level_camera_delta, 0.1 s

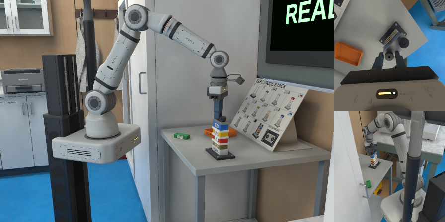R 206 268 1146, -1 100 0, -45 -1 -89, 32. Base. Camera 430, 0 21 98, 100 2 0

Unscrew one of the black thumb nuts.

R500500500500523500500 B500500500
